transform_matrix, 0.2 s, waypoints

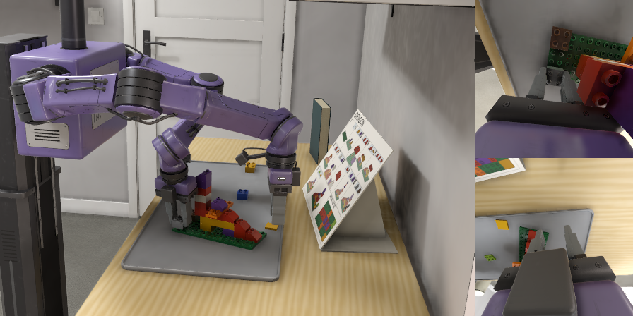R 601 -169 112, 0 0 -100, 16 -99 0, 42. L 348 -80 40, 6 20 -98, 96 -28 0, 31. Base. Camera 688 -1427 655, -14 94 -31, 99 15 3
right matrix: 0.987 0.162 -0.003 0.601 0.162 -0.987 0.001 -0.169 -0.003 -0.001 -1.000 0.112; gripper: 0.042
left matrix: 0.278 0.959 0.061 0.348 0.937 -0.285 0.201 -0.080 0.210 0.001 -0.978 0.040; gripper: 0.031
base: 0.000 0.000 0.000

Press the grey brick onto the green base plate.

left matrix: 0.278 0.959 0.061 0.348 0.937 -0.285 0.201 -0.079 0.210 0.001 -0.978 0.036; gripper: 0.000
